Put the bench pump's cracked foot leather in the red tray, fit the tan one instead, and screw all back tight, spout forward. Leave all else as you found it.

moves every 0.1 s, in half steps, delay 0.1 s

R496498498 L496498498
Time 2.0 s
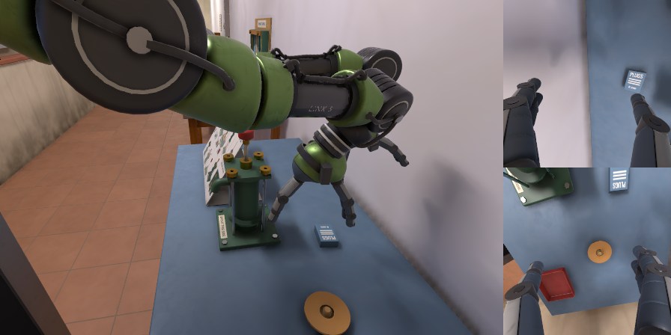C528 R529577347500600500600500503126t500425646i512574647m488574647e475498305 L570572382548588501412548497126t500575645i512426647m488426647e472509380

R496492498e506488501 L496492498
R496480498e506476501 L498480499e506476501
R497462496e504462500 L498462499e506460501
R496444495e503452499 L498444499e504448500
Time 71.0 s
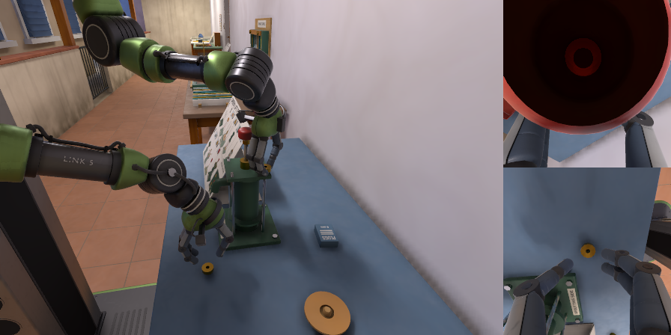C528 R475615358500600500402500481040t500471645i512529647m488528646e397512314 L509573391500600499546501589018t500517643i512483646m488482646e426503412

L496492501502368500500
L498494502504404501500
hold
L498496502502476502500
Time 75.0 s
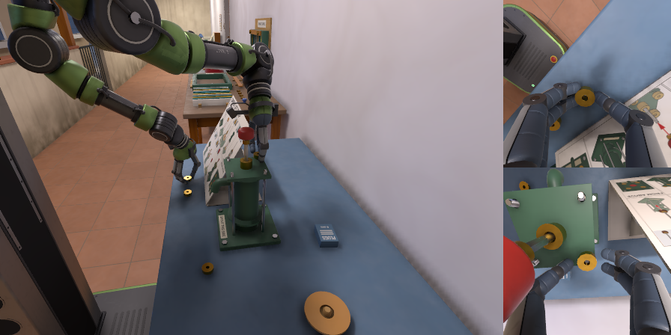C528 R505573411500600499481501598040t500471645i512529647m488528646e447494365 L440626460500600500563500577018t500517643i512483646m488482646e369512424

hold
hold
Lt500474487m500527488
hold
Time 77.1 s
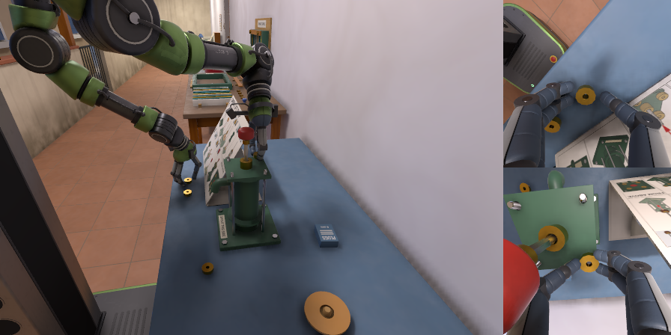C528 R505574410500600500482500598018t500483644i512517646m488519645e447494365 L440626459500600500563500578039t500528645i512472646m488472647e369512424

Ri500476489
L498494500
L498476500
R498496500500492500500 L498456498
R500496500502458500500 L498440498
R500496502502420500500 L496436497
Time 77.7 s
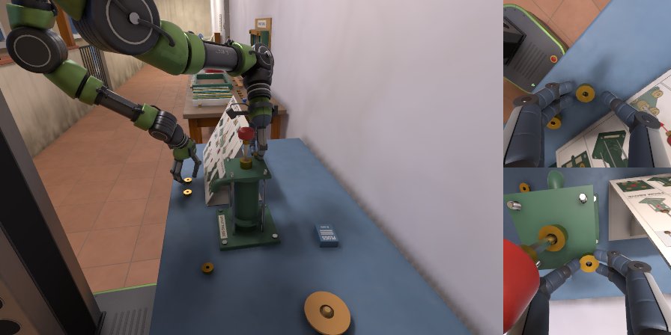C528 R505574410500600500479500598018t500483644i512518646m488518645e446495364 L440622459500600500563500578040t500529646i512472646m488472647e366511423

R500496502500388498500 L498452498
R498496500500374498500
R498496500498366498500
R498496500498364498500 L498496500
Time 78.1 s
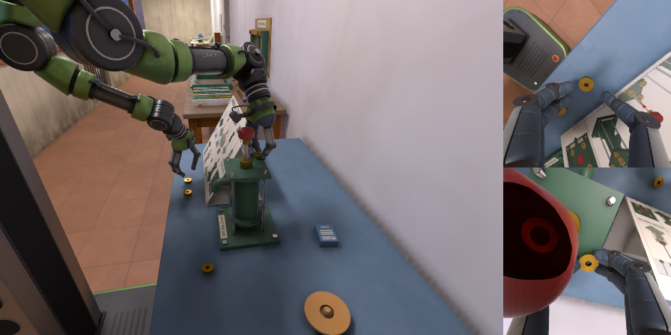C528 R506574410499600501429499571018t500483644i512518646m488517645e438502356 L440615459500600500563500578040t500529646i512472646m488472647e362510422

R498496502498364498500
R498496500501372496500
R498496500501406496500
hold
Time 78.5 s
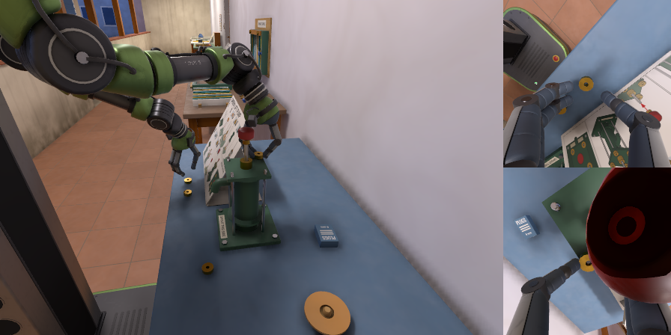C528 R506574411498600499401498514018t500483644i512518646m488517645e432507349 L440615459500600500563500578040t500529646i512472646m488472647e362510422

R498496498501476496500
hold
hold
hold
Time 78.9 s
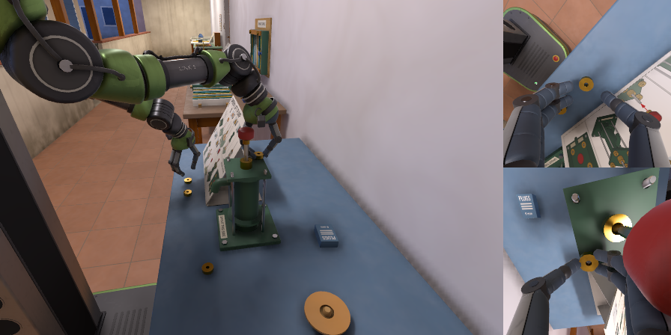C528 R506574411500600500400500490018t500483644i512518646m488517645e430508346 L440615460500600500563500578040t500529646i512472646m488472647e362510422

R496494497t500523489i500481492m500482493
R496488497t500508497i500493498m500494498
R496474497t500499500i500501500m500501500
R492460498500504500500t500498500i500502500m500502500
R463462502500528500500t500498500i500503500m500503500
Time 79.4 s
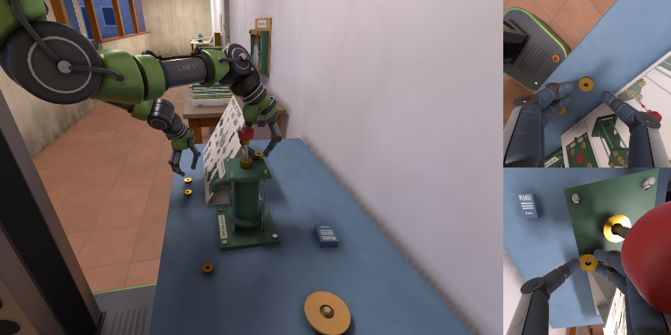C528 R506573411500600500400500490021t500481644i512518646m488519646e430508345 L440615460500600500563500578040t500529646i512472646m488472647e362510422

R427480505500554500500t500492500i500508500m500508500
R404492509500574500500t500483501i500516500m500516500
R400500510500578500500t500479501i500521500m500521500
R425514505500558500500t500483501m500516501
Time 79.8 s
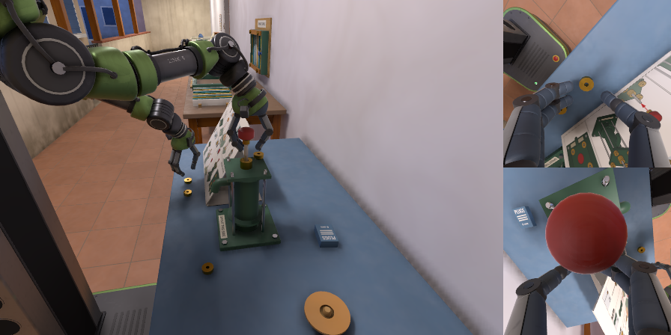C528 R497568411500600500401500513036t500473644i512526646m488526646e427509345 L440615459500600500563500578040t500529646i512472646m488472647e362510422

R461528500500534500500i500510500
R505530487m500504500
R535522479
R548512484
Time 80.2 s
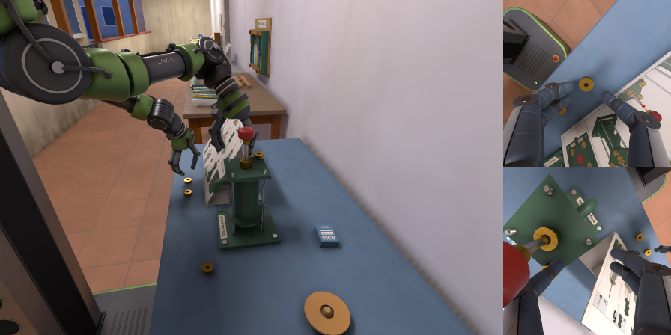C528 R489571412501600500407500537068t500457645i512542646m488542647e425509346 L440615460500600500563500578040t500529646i512472646m488472647e362510422

R547506498
R542504515
R534502532t500496500
R522500543t500497500
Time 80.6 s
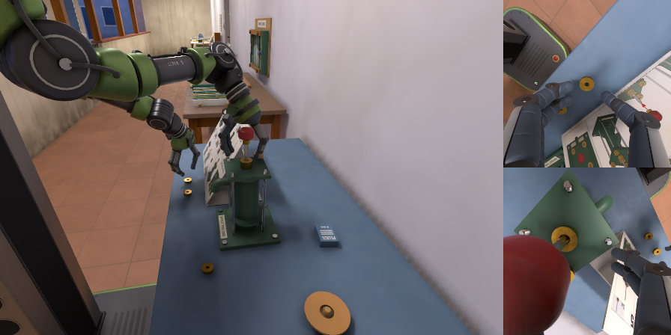C528 R497573410500600500408500539071t500455645i512543646m488543646e430507350 L440615459500600500563500577040t500529646i512472646m488472647e362510422

R504500548t500501500
R485498544t500504500
R466494534t500506500
R445490521t500507500
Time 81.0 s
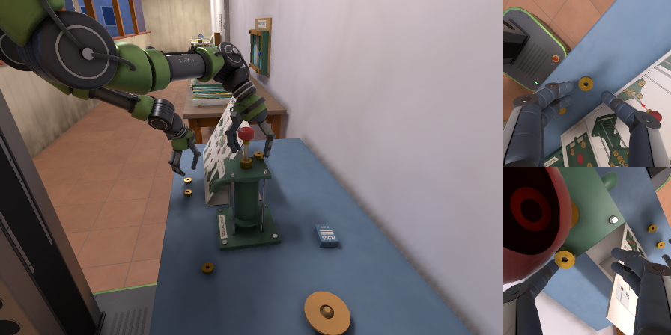C528 R498573418500600500408500539076t500450645i512543646m488543646e432505355 L441615460500600500563500578040t500529646i512472646m488472647e362510422

R432488504t500509500
R437492470t500511500
R459498440
R499502436t500502500
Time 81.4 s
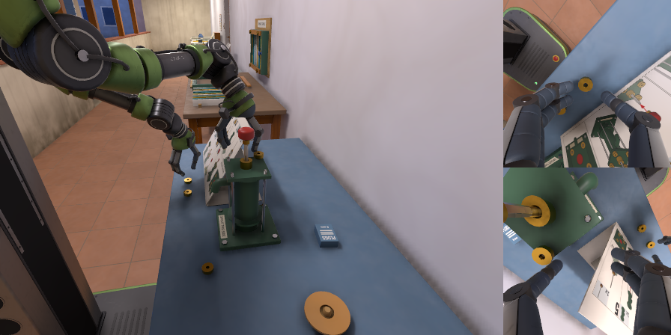C528 R490572419500600500407500537069t500457645i512543646m488543646e428507352 L440615460500600500563500578040t500529646i512472646m488472647e362510422

R533506448t500497500
R550506474
R550506496
R541502517
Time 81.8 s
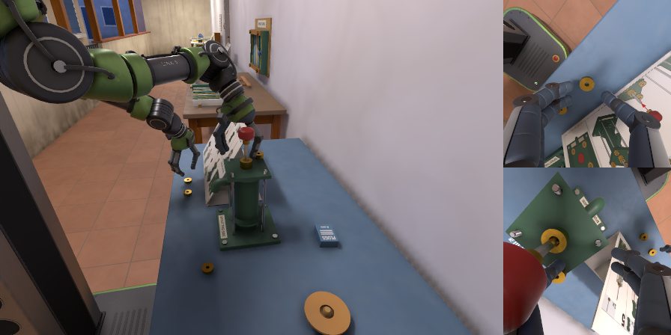C528 R493573410500600500408500538066t500459645i512543646m488543646e427508347 L440615459500600500563500578040t500529646i512472646m488472647e362510422

R533502529t500496501
R518498541
R504498542
R495498534t500504500
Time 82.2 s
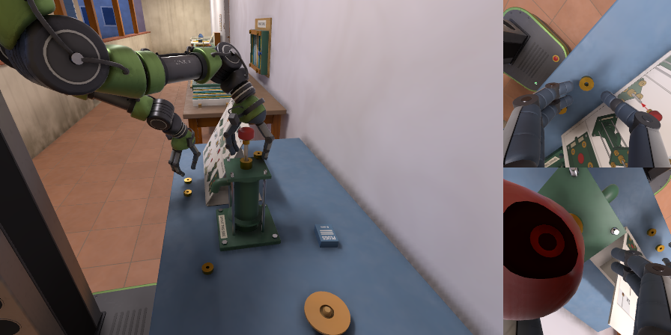C528 R499573414500600500408500539075t500451646i512543646m488543646e432506353 L440615459500600500563500578040t500529646i512472646m488472647e362510422

Rt500506500
Rt500507500
Rt500508500
Rt500509500
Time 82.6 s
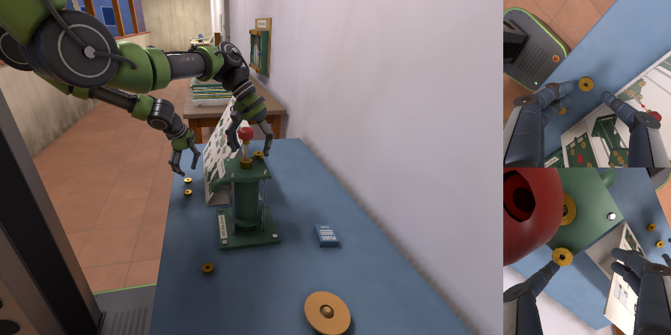C528 R499573417500600500408500538075t500451646i512543646m488543646e432505354 L440615460500600500563500578040t500529646i512472646m488472647e362510422

Rt500509500
Rt500510500
R492498500
R482498507t500510499
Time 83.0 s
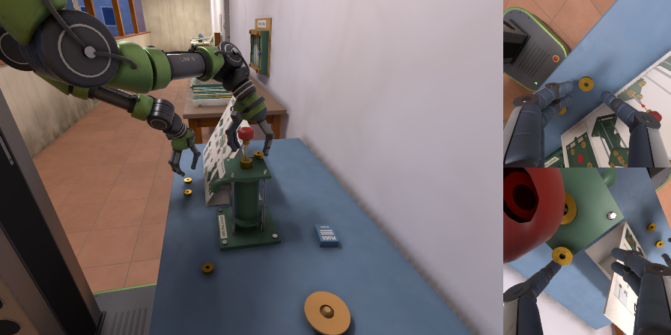C528 R499573417500600500407500538072t500453646i512543646m488543646e432505354 L440615459500600500563500578040t500529646i512472646m488472647e362510422

R470496514
R450494514t500510499
R431490506
R435490476t500506500
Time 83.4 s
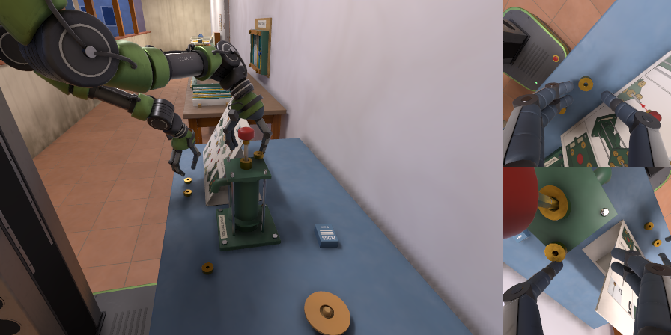C528 R496573420500600501407500537068t500457645i512543646m488543646e431505355 L440615460500600500563500578040t500529646i512472646m488472647e362510422

R456494448t500499500
R495500438t500494500
R530504445
R549506469t500495500
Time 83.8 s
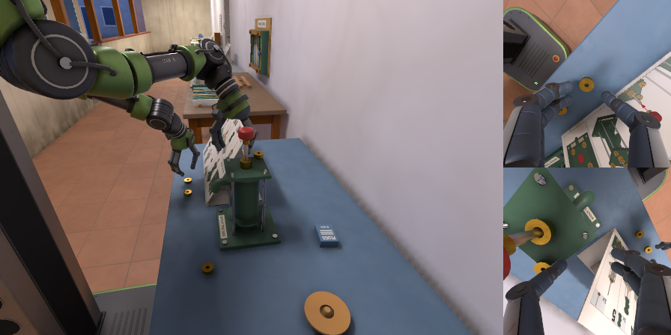C528 R488572414501600500407500538065t500460645i512543646m488543646e426508348 L440615459500600500563500578040t500529646i512472646m488472647e362510422

R551506492
R542504513t500497501
R535500530
R522498541t500498501
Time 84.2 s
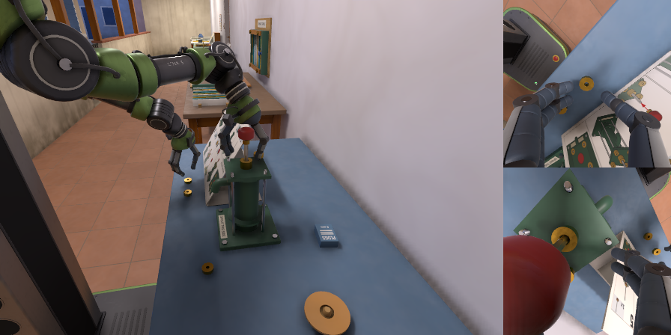C528 R496573410500600500408500539069t500457645i512543646m488543646e428508348 L440615459500600500563500577040t500529646i512472646m488472647e362510422

R507498546
R487498542t500504500
R472496537t500506500
R450492524t500508500
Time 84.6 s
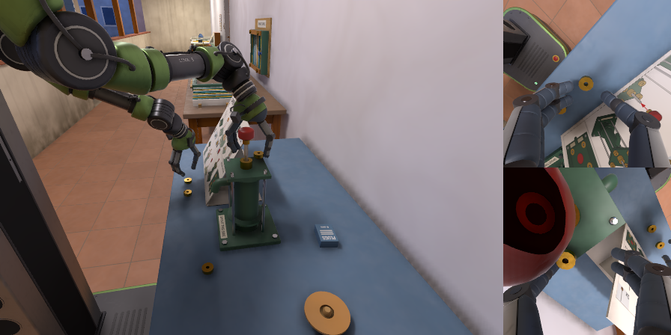C528 R499573416500600500408500538076t500450646i512543646m488543646e432505354 L441615459500600500563500578040t500529646i512472646m488472647e362510422

R432488512t500510500
R433490478t500511500
R450496445
R491500437t500501500
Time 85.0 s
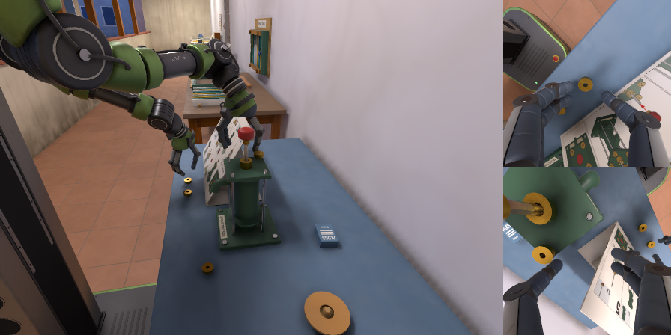C528 R490572418500600500407500537068t500458646i512543646m488543646e427508350 L440615460500600500563500578040t500529646i512472646m488472647e362510422

R528504445t500498500
R549506469t500497500
R553506493
R544504513t500498500
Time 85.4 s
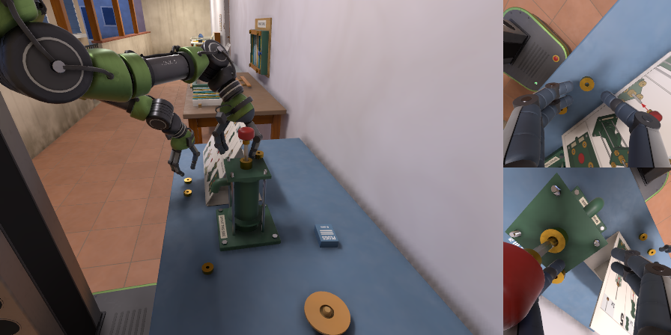C528 R492572410500600500408500538068t500458646i512543646m488543646e426509347 L440615459500600500563500578040t500529646i512472646m488472647e362510422

R535500530
R520498541t500498500
R505498546
R487498542
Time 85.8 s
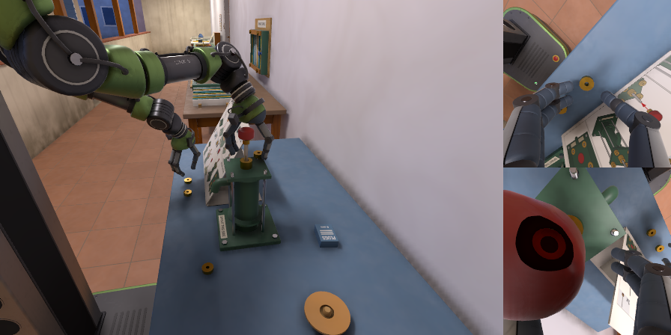C528 R499573412500600500408500539074t500452646i512543646m488543646e431506351 L440615459500600500563500577040t500529646i512472646m488472647e362510422

R472496537t500506500
R450492526t500508500
R432488512t500510500
R433490480t500511500
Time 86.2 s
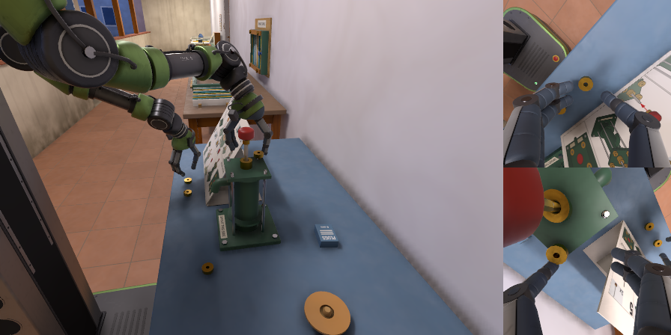C528 R497573419501600500407500538077t500449645i512543646m488543646e431505355 L440615460500600500563500578040t500529646i512472646m488472647e362510422

R450494447t500509500
R473496445t500502500
R489500463t500498500
Rt500496500
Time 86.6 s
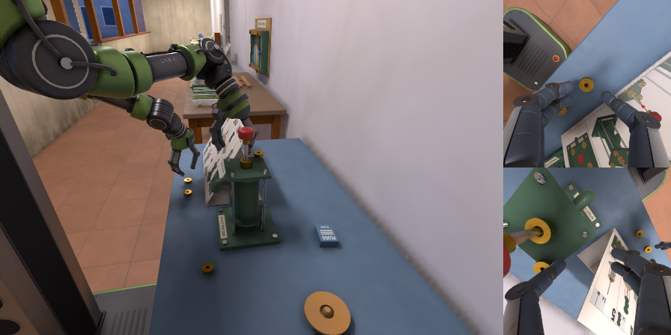C528 R488572414501600500407500538066t500460645i512543646m488543646e425508348 L440615459500600500563500578040t500529646i512472646m488472647e362510422

hold
hold
hold
R519500486
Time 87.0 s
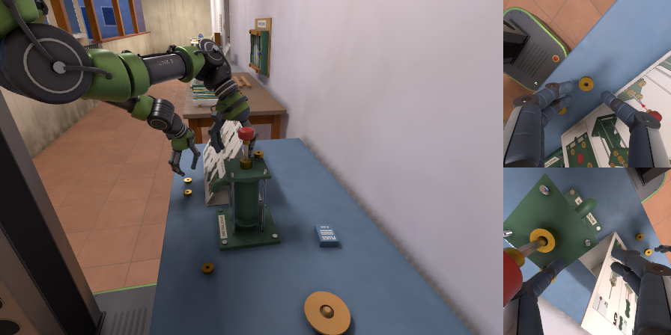C528 R488572413500600500407500538069t500456645i512543646m488543646e425509347 L440615459500600500563500578040t500529646i512472646m488472647e362510422

R539502478
R553504482
R551506499
R542504515
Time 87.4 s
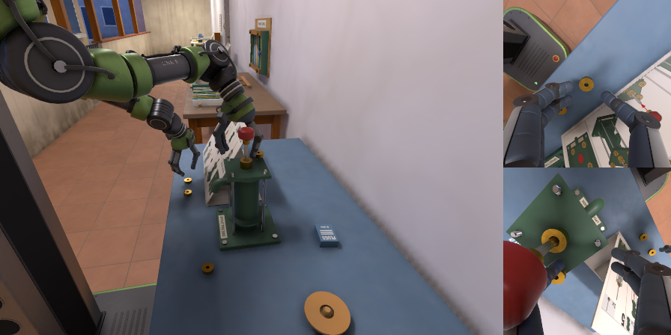C528 R493572410500600500408500538067t500458645i512543646m488543646e428508348 L440615459500600500563500578040t500529646i512472646m488472647e362510422

R534500532t500497500
R520498543t500498500
R503498546
R483498541t500504500
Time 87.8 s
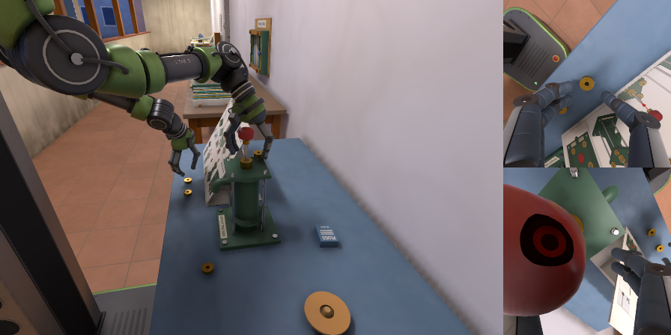C528 R499573414500600500408500539074t500451645i512543646m488543646e432506353 L440615459500600500563500578040t500529646i512472646m488472647e362510422

R466496534
R446492521t500508501
R431488506t500510501
R436492472t500511500
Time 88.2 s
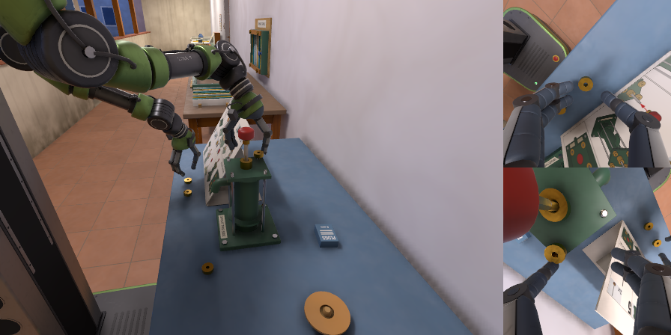C528 R495572420501600501407500537075t500451645i512543646m488543646e430506354 L440615460500600500563500578040t500529646i512472646m488472647e362510422

R457498440t500508500
R499500436t500501500
R533504448t500497500
R550506474
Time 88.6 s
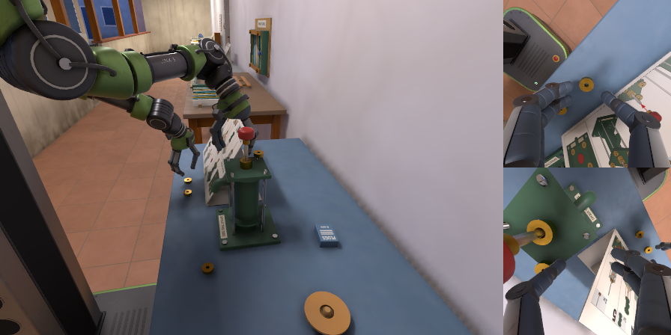C528 R489572413501600500407500538066t500460646i512543646m488543646e426509348 L440615459500600500563500578040t500529646i512472646m488472647e362510422

R550506496
R541504517t500496500
R533502529t500496500
R518498541t500498500
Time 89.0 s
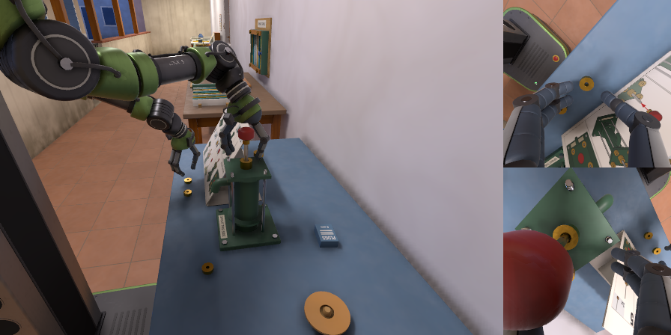C528 R496573410500600500408500539069t500457645i512543646m488543646e429508349 L440615459500600500563500577040t500529646i512472646m488472647e362510422

R503498544
R491496541t500503500
R485494534t500505500
R487486524t500506500
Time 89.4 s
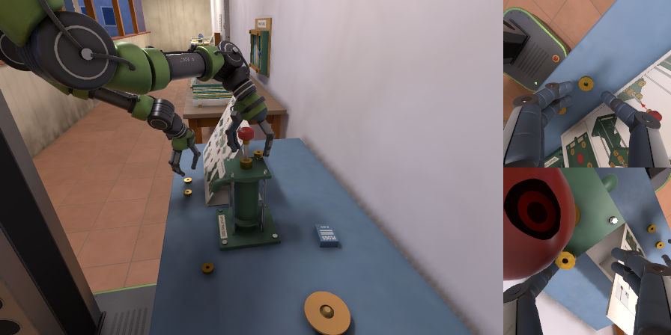C528 R499573416500600500408500538075t500451645i512543646m488543646e432505354 L440615459500600500563500578040t500529646i512472646m488472647e362510422

R493480515t500506500
R510476502
R525478489t500501500
R540490465t500499500
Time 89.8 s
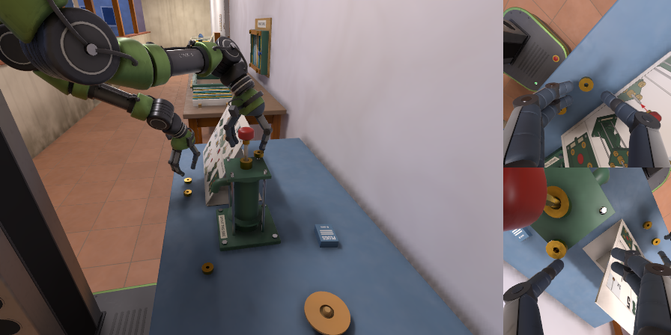C528 R499570420500600500407500538069t500457645i512543646m488543646e433504356 L440615460500600500563500578040t500529646i512472646m488472647e362510422

R543506450
R536518446
R519522457
R508516473
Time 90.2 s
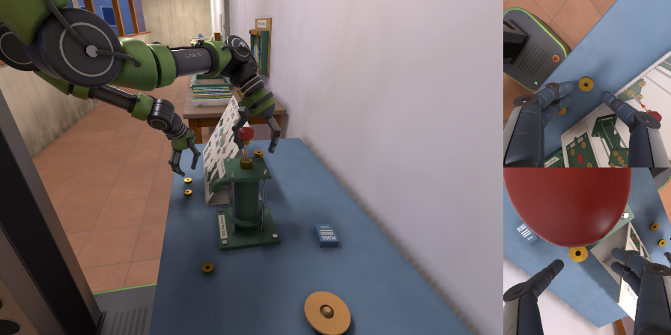C528 R504570414500600500408500538070t500456645i512543646m488543646e434505353 L440615460500600500563500578040t500529646i512472646m488472647e362510422

hold
hold
hold
hold
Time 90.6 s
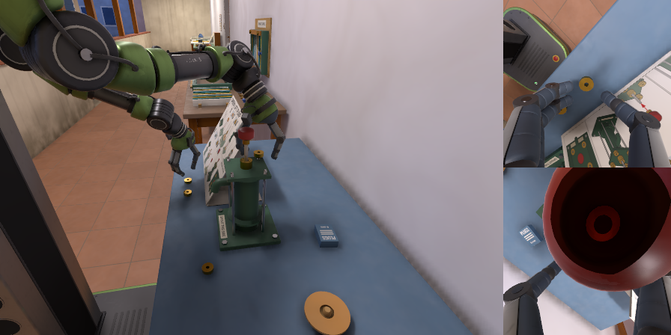C528 R506573410500600500407500538070t500456645i512543646m488543646e434505352 L440615459500600500563500578040t500529646i512472646m488472647e362510422

R498500498500536500500t500505500i500496500m500496500
R498500498500574500500t500512500i500488500m500488500
R498498498500602500500t500512500i500488500m500488500
R498498498500614500500t500501500i500499500m500499500
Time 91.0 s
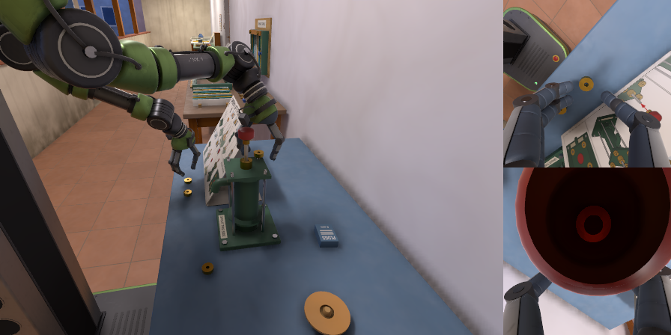C528 R506573410500600500415500552061t500461645i512539646m488539647e436504354 L440615459500600500563500578040t500529646i512472646m488472647e362510422

R498498498498618500500t500510498i500493499m500493499
R499496496498612500500t500503500i500497500m500496500
R497496495498582500500t500504500i500496500
R497496495t500508499i500493499m500493499
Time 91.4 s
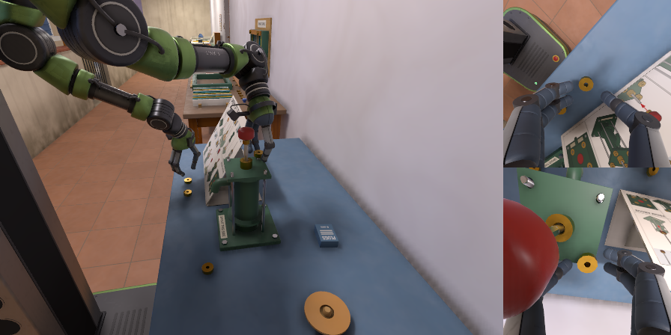C528 R506573410500600501462500593043t500471645i512531646m488530646e444497363 L440615460500600500563500578040t500529646i512472646m488472647e362510422

Rt500520493i500484496m500485496
Rt500498501i500500501m500500501
Rm500505502
Rt500487504i500508502m500508502
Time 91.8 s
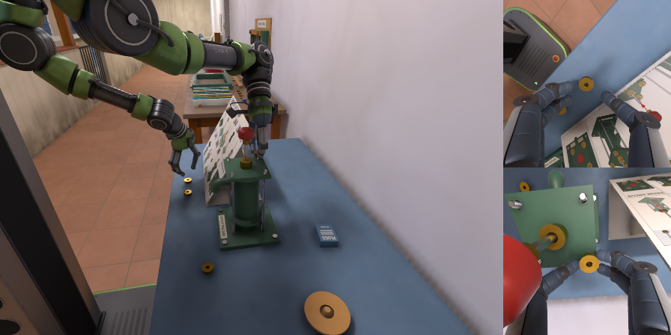C528 R505573410501600500481500598024t500480642i512522645m488521645e446495365 L440615459500600500563500578040t500529646i512472646m488472647e362510422

Rt500502501i500497500m500496500
Rt500512500i500488500m500488500
Rt500513500m500488500
Rt500505498i500497499m500497499
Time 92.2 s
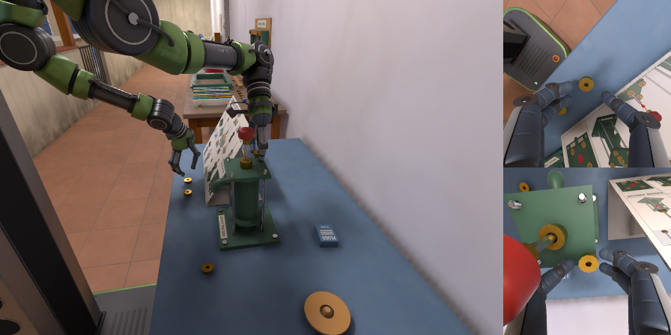C528 R505573410500600500481500598030t500476646i512523647m488523647e446495365 L440615460500600500563500578040t500529646i512472646m488472647e362510422

Rt500514494i500490496m500490496
Rt500525487i500481492m500481492
R498498498500494500500t500531483i500475489m500475489
R500498500500460500500t500529484i500475489m500475489
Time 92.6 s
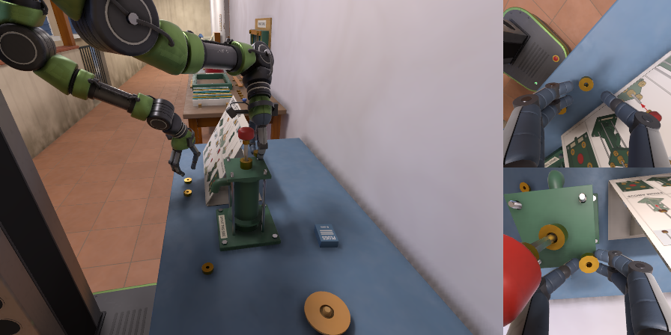C528 R505573410500600500481500598019t500482644i512519646m488518646e446495365 L440615459500600500563500578040t500529646i512472646m488472647e362510422

R500496500500420500500i500474489
R500496500500388500500t500528485m500474488
R500494500500374500500
R500494500500368498500
